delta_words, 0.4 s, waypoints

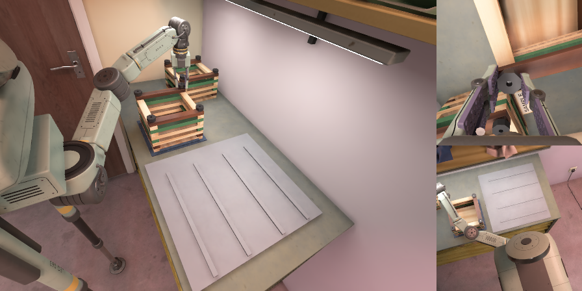R -136 484 928, 0 100 0, -98 0 -21, 32. Base. Camera 674, 7 69 72, 100 -10 0

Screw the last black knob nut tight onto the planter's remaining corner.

R left 1 up 1 cw 34 open 11 B500500500
